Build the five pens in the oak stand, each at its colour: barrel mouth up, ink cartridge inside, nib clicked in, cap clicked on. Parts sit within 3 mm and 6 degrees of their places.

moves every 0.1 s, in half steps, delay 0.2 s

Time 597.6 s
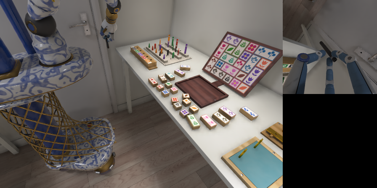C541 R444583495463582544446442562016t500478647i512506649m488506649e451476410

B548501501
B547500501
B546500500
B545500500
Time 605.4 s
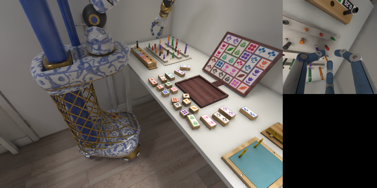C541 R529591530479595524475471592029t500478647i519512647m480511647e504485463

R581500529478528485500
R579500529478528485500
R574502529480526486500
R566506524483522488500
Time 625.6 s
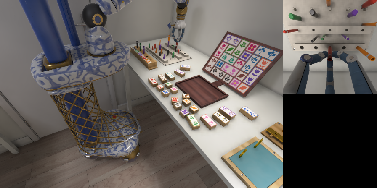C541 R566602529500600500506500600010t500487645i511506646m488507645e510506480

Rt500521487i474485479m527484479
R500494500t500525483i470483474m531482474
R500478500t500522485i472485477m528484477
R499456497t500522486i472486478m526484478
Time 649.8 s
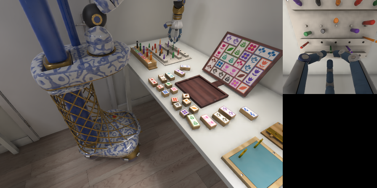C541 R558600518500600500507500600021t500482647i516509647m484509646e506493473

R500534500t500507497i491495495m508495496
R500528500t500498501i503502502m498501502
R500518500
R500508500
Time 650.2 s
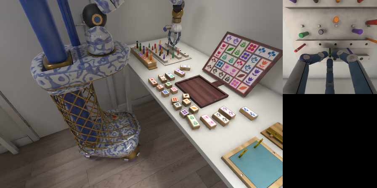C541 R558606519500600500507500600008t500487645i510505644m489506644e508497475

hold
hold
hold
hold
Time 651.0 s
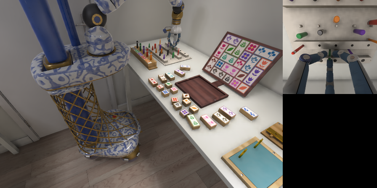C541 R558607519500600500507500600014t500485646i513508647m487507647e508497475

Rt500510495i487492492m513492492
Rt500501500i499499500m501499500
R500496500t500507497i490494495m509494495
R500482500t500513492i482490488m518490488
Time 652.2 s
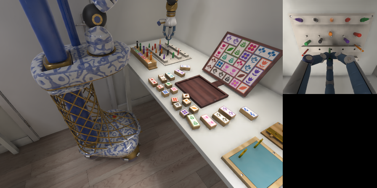C541 R541592516501600501507499600001t500491645i507504645m493504645e496480470

R389462483
R387464482
R388466485
R393468484
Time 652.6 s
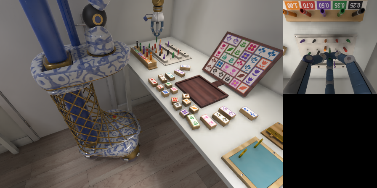C541 R519584513501600501507499600001t500491645i507504645m493504645e480467465

R401472485t500516491
R421480488
R443488492
R472494496
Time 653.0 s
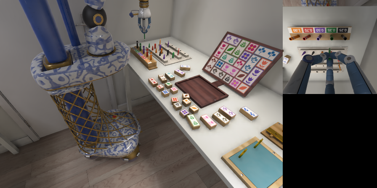C541 R499579510501600501507499600001t500491645i507504645m493504645e466460460

hold
Rt500514491i481489486m519490486
hold
R500502500t500514492i482489487m518490487
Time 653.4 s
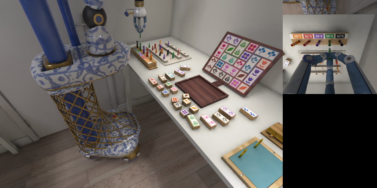C541 R495578509501600500507500600001t500491645i507504645m493504645e464459459

R498514499i481489486m519490486
R498528499t500516490i479487484m521488484
R498532499
R500526500
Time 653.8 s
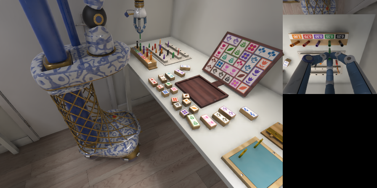C541 R495581509500600500507500600001t500491645i507504645m493504645e465460460

R498522499
R500520500
R501530498
R503538499
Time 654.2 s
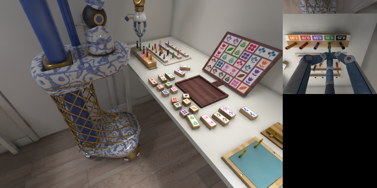C541 R495586509500600500507500600001t500491645i507504645m493504645e468462463

R502540501
R500534500
R498526499
R500518500
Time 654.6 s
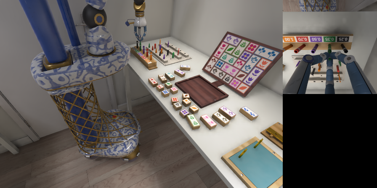C541 R495594509500600500507500600001t500491645i507504645m493504645e473465468

R500510500
hold
hold
hold
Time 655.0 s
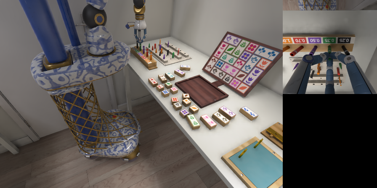C541 R495596509500600500507500600001t500491645i507504645m493504645e474466469

R500500500t500509496i488493493m512494493
Rt500499500i499500500m501500500
Ri501500500m499500500
Rt500499500i501501500m499501500
Rt500499499i501501499m499501499
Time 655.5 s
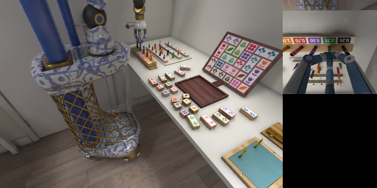C541 R495596509500600500507500600004t500489646i508505646m491505646e474466469

R502496501t500498499i502501499m498501499
R506486502t500493500i507504500m494504500
R515478505t500493501m494504501
R539480516
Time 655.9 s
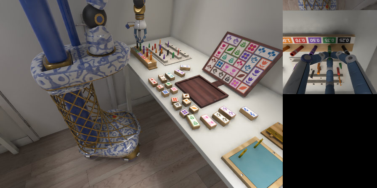C541 R495595509500600500507500600010t500486645i511506645m489506645e474466469

R566486528t500498501
R588496538i501501501m498501501
R599502543
R603506544
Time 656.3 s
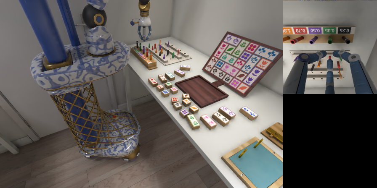C541 R505592514500600500507500600021t500481646i516509646m485509646e477467468

R605510545
R603512544
R603514544
R598516542
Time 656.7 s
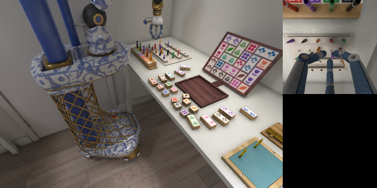C541 R529594524499600500507500600022t500481646i516510647m484510647e492479475

R589518537
R568518529
R546516521
R524510511
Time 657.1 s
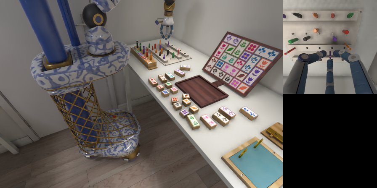C541 R547598532499600500507501600022t500481646i516510647m484510647e502493480

hold
hold
hold
R499510502i499499500m501499500
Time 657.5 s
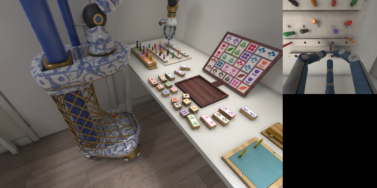C541 R550599533500600500507500600022t500481646i516510647m484510647e503496481

R499520504t500503499i496497498m504497498
R499530504t500511495i485491492m515491492
R499532502t500502499i496498498m504498498
R499528502t500509496i488493493m512493493
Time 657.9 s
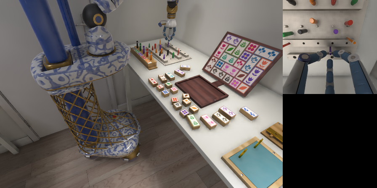C541 R550603534500600500507500600013t500484645i512507645m488507645e504498482

R500518500t500495503i508504504m493505504
R500510500t500495503i509505505m492505505
Rt500494504i511506506m489506506
Rt500497501i505503502m495503502
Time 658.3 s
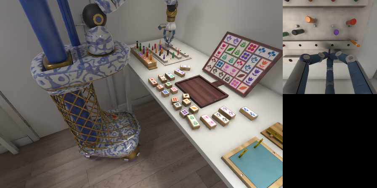C541 R550607534500600500507500600012t500485646i511506645m489507645e505500483

Rt500501500i500501500m499500500
Rt500501499i498499499
Rt500506500i494497500m505497500
Ri495497500
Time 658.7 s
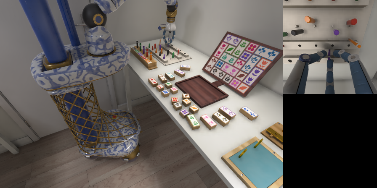C541 R550607534500600500507500600020t500483647i516509647m484509647e505500483

Rt500505500i495497500m505497500
Rt500504498i494496497m506496497
Rt500514493i482489489m518490489
Rt500504498i495497497m505497497
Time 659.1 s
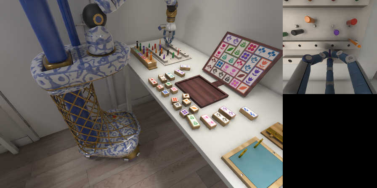C541 R550607534500600500507500600008t500488646i510506647m489506647e505500483

R500492500t500509496i488493493m512493493
R500476500t500516491i480489486m520489486
R495462496t500518489i478487483m523487483
R486456491t500517490i479488485m521488485
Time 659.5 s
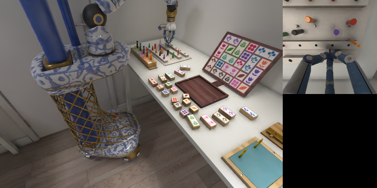C541 R550605534500600500507500600002t500491645i507504645m492504645e504499483

R470456478t500515491i481489486m519489486
R448456462t500514492i482490488m518490488
R430454447t500513492i483490488m517490488
R420456439i483490489m517491489
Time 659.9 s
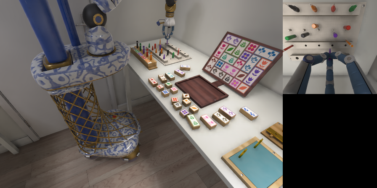C541 R546598531501600500507500600001t500491645i507504645m492504645e502492480

R417460436t500513493i484491489m516491489
R415462435
R413462434
R411464434
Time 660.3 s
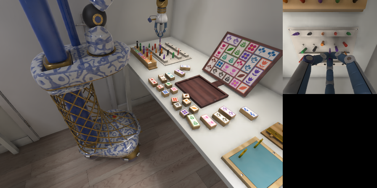C541 R527588516501600501507499600002t500491645i507504645m492504645e487472468

R413466434t500512493i485491490m515491490
R418470438
R427474448t500511494m514492491
R446482461i486492491
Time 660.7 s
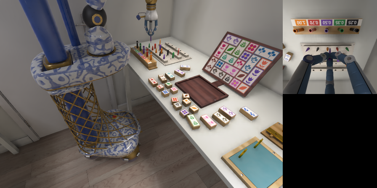C541 R509581503501600501507499600002t500491645i507504645m492504645e471461458

R467490475
R485496488
hold
hold
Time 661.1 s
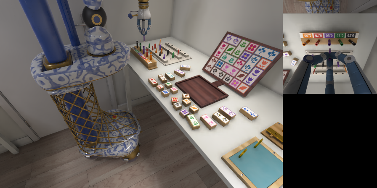C541 R501578497501600501507499600002t500491645i507504645m492504645e462458454

R500500500499500502500m513492492
R500500500
hold
R501506498
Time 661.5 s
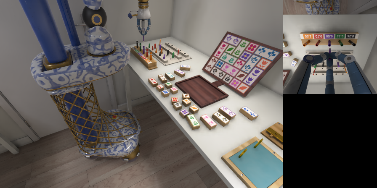C541 R501578497500600500507500600002t500491645i507504645m492504645e463458454

R499520497t500510494i487492492m513493492
R499528497
R499528497
R499524497
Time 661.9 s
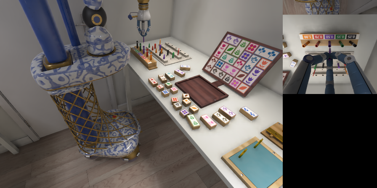C541 R501582497500600500507500600002t500491645i507504645m492504645e465459455

R500520500t500511494i486492491m514492491
R501524503
R501534503t500512493i485491490m515491490
R502540501
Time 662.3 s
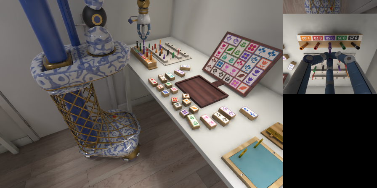C541 R501587497500600500507500600002t500491645i507504645m492504645e469461457

R502538501
R500530500
R498522499
R501514498
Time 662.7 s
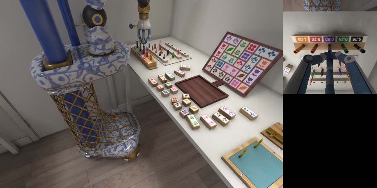C541 R501594497499600500507500600002t500491645i507504645m492504645e474463460

hold
R500502500
hold
hold
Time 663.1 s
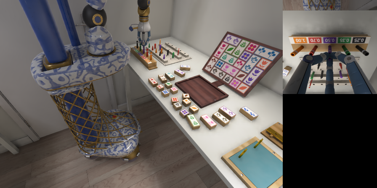C541 R501596497500600500507500600002t500491645i507504645m492504645e476464462

Rt500511494i487492491m514492491
R500500500t500505498i494496497m506496497
Rt500499500i501500500m499500500
Ri501501500m499501500
Rt500499500i501501500m499501500
R500496500t500498499i502501499m499501499
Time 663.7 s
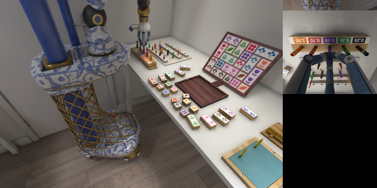C541 R501597497500600500507500600004t500490646i508505646m491505646e476465462

R506486500t500496500i503502500m497502500
R517476500t500493500i506504500m494503500
R546478497t500494501i506503501m494503501
R577488498m496503501
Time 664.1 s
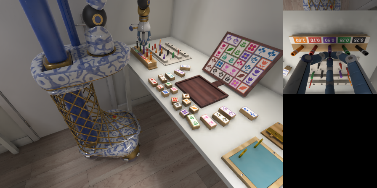C541 R501595497500600500507500600008t500488645i510506645m490506645e476464462

R601498498
R611502500
R615506499i501501500
R615508499t500499500
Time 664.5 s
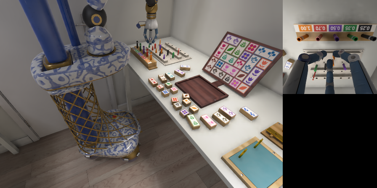C541 R518593497499600500507500600020t500482646i516509646m484509646e484468460

R615512499
R615514499
R610518497
R601518498
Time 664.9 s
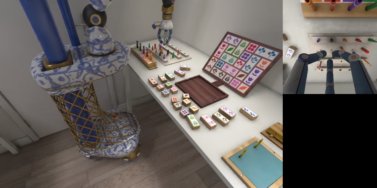C541 R542595497499600500507500600022t500481646i516510646m484509646e498478460

R577518500
R553516500
R526510499
hold
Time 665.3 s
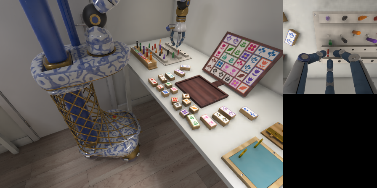C541 R561598496499600500507500600022t500481646i516510646m484509647e508489461

hold
R499498502501500498500
hold
R500502500t500502500i498499500m501499500
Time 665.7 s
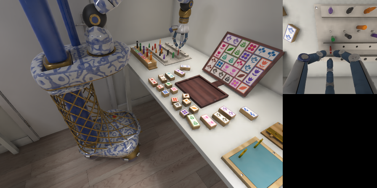C541 R563599496500600500507500600022t500481646i516510646m484509647e508489461

R499510502t500507497i491495496m510494495
R499520504t500501500i499499500m501499500
R499528504t500508496i489494494m511493494
R499532502t500516491i480488486m520489486
